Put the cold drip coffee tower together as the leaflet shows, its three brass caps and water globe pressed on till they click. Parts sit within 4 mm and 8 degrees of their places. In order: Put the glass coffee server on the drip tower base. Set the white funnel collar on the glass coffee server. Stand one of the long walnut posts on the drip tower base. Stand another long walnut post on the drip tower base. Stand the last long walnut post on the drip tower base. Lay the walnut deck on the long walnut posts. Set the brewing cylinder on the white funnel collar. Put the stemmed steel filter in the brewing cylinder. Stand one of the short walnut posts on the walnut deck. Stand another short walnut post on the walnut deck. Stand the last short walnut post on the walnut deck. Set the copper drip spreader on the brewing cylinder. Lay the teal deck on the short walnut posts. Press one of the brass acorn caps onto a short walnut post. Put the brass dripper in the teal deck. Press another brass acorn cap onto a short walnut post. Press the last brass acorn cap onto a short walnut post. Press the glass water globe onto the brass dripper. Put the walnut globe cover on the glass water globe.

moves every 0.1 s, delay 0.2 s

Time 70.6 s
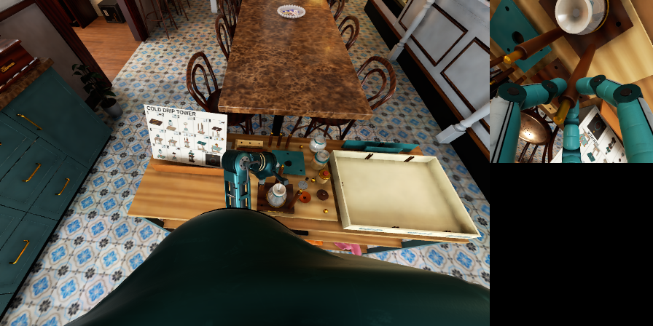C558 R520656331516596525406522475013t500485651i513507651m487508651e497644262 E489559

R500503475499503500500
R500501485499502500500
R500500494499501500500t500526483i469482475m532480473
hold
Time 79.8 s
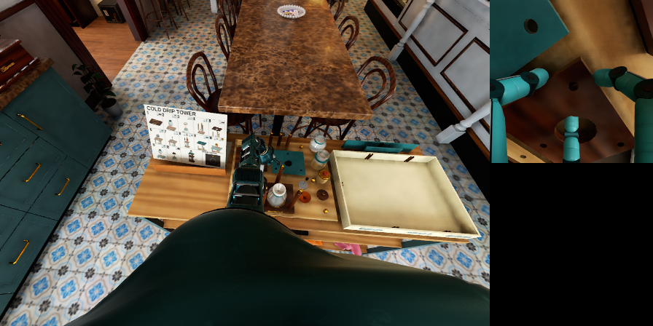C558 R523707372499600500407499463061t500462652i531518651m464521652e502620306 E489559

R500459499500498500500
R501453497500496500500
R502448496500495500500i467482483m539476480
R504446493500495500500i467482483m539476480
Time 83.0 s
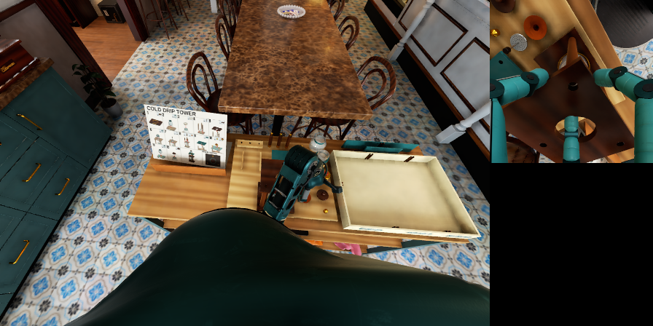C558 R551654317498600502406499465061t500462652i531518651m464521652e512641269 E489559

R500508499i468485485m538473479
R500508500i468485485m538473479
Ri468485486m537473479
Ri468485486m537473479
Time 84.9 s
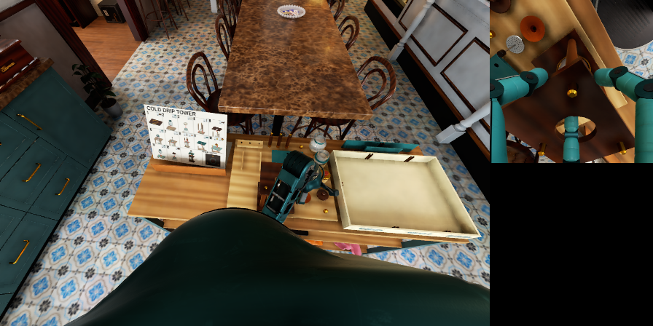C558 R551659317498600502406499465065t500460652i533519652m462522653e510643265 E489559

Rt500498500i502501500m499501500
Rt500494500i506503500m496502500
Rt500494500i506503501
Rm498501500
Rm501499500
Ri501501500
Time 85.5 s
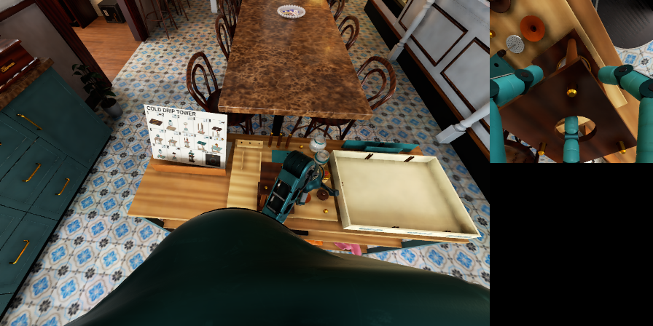C558 R551659317498600502406499465075t500454652i538522652m458524653e510643266 E489559

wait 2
R500488500
R502478502t500502501i498499500m503499500
R510475512500499499500t500503500i495497499m505497499
R519481524501497499500t500511498i486492497m513492497
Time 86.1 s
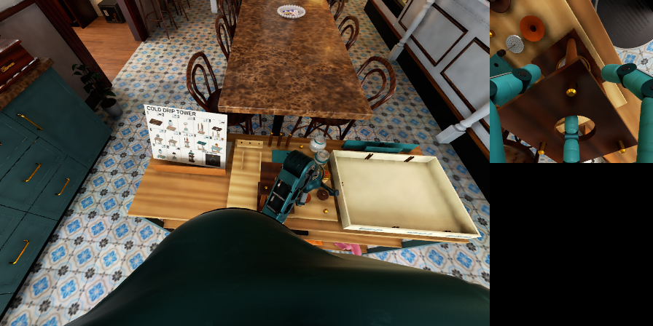C558 R551657317498600502406499465077t500453652i540523652m459524653e510642266 E489559

R528488534502496498500t500503500i497498500m503498500
R532495540503495498500t500498501i504502501m496502501
R534499542503493497500t500495501
R535501543504492496500
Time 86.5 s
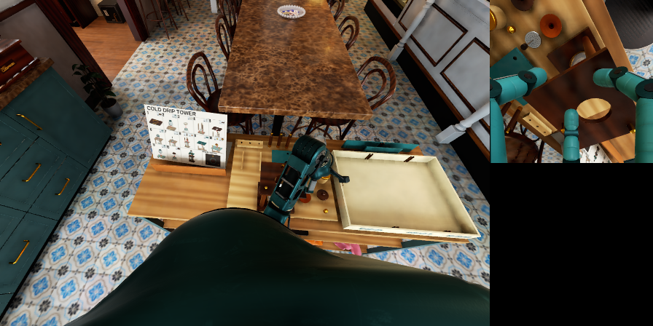C558 R558649326500600503408501462058t500461651i531518651m468518651e517637277 E489559

R534502543504492496500
R534503543505492496500
R535503542505492495500
R535504542505491495500
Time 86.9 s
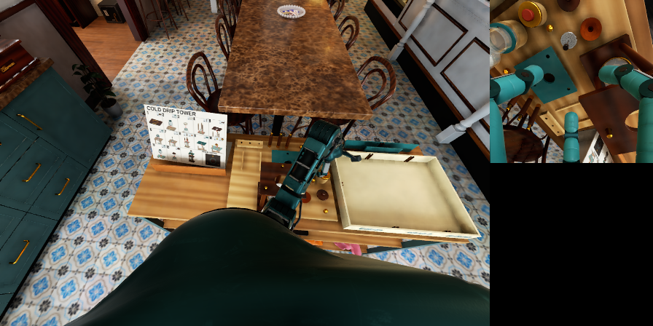C558 R572649344503600507412506453071t500456652i538522652m462522653e525630286 E489559

R534505543504492496500
R534506542504493496500
R532508540504494496500
R528509535504495497500
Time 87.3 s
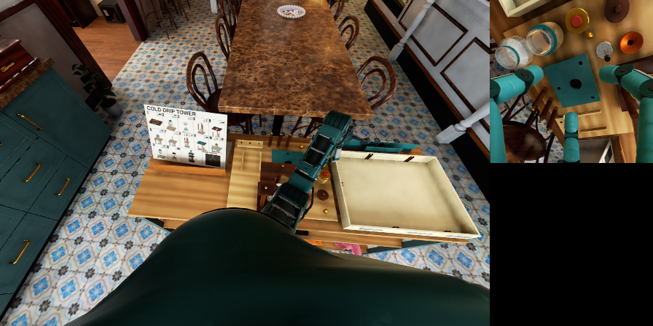C558 R587651361507599513419513443072t500456652i538522652m462522653e533621294 E489559

R521511527503496498500
R514511517
R507508508502499499500
R502503503
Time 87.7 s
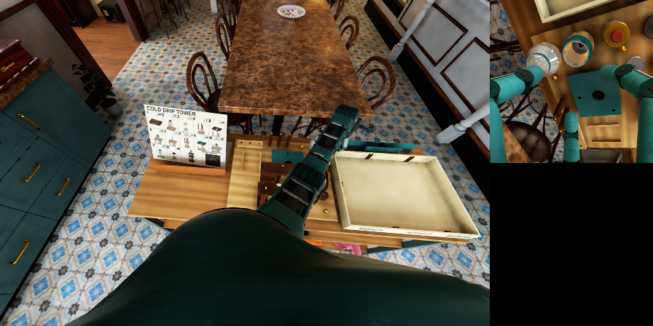C558 R598654376509598517424517438072t500456652i538522652m462522653e540607302 E489559

R500501500501500499500
hold
R499501500
R500505501e500505500
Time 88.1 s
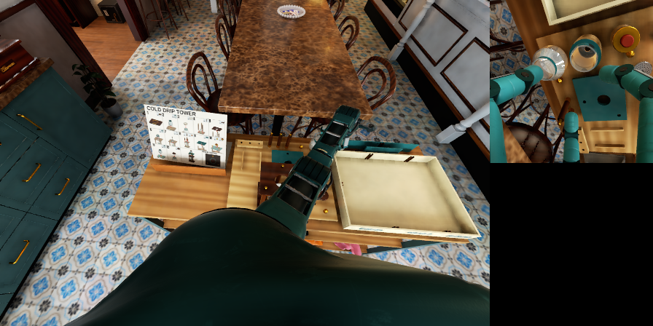C558 R600656378510598518425519437072t500456652i538522652m462522653e542605303 E489559

R500512500e500512500
R500520500e500518500
R500525500e500521500
R500527500e500522500
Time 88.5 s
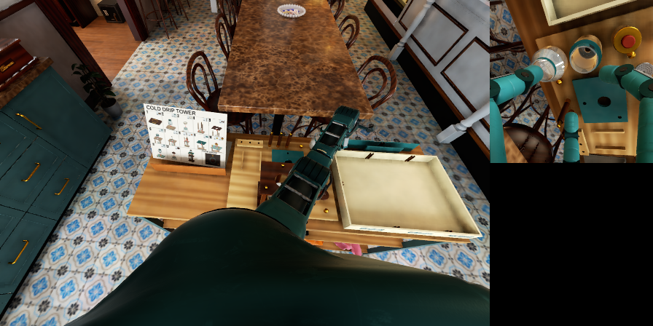C558 R600657378510598518425520437072t500456652i538522652m462522653e542605303 E489559

R500523500e500522500
R500521500e500522500
R500521500e500522500
R500521500e500522500
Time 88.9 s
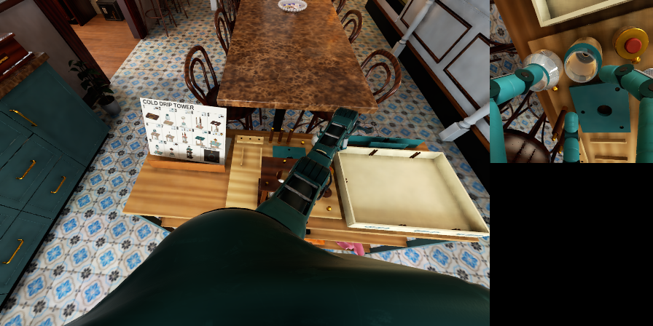C558 R600658378510598518425519437072t500456652i538522652m462522653e541605303 E489559

R500517500e500522500
R500510500e500517500
hold
hold
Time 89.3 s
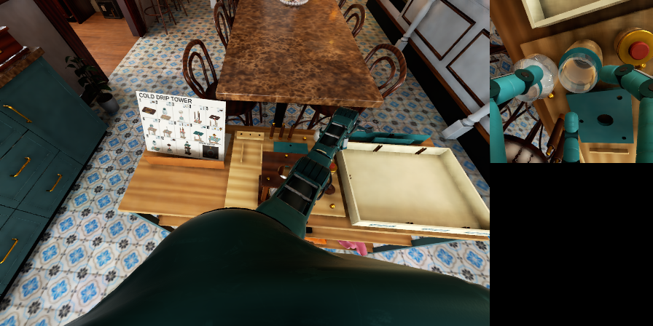C558 R600657378510598518425519437072t500456652i538522652m462522653e542605303 E489559

hold
hold
R499502500
R499508500
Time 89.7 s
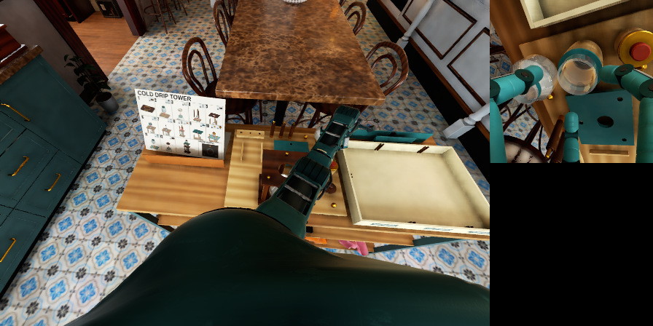C558 R600656378510598518425520437072t500456652i538522652m462522653e542605303 E489559

R499515500
R499520499
R499520500
R500518500
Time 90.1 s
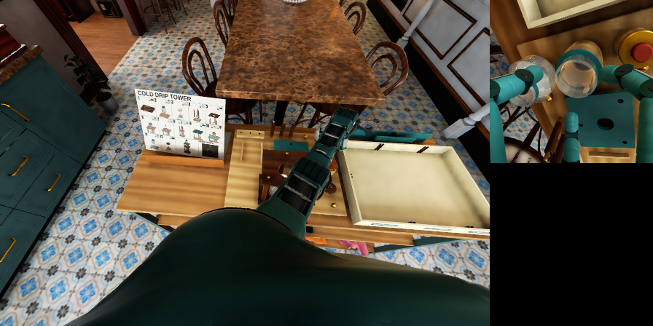C558 R600659378510598518425519437072t500456652i538522652m462522653e541605303 E489559

R500513500
R500507500
hold
hold
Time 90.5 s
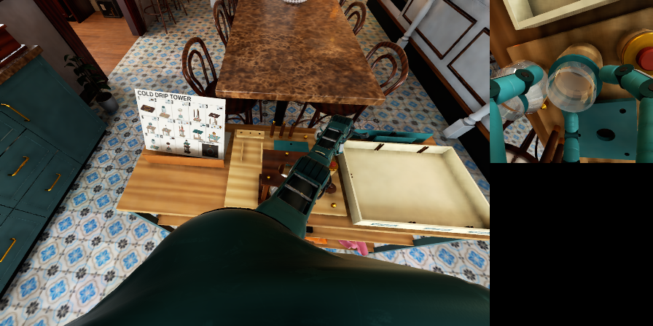C558 R600667378510598518425519437072t500456652i538522652m462522653e542605304 E489559

Rt500503500i498499500m503499500
Rt500508500i493496500m507496500
Rt500512500i490494500m511494500
Rt500512500i490494500m511494500
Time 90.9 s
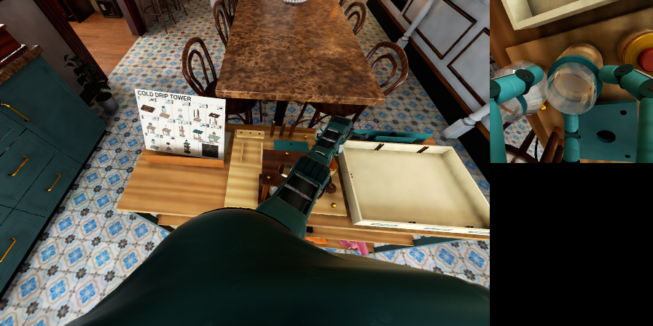C558 R600667378510598518425519437069t500457652i537521652m463522653e542604304 E489559

Rt500505498i493496498m506496498
Rt500515494i479488491m519489491
Rt500526488i466480481m532482482
Rt500529487i462478478m534480480
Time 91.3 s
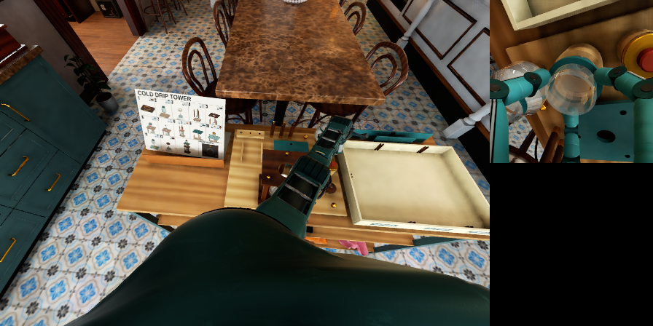C558 R600667378510598518425519437055t500464653i533519653m470517653e542604304 E489559

Rt500527488
hold
hold
R500498501m534481481
R500494501e500495500
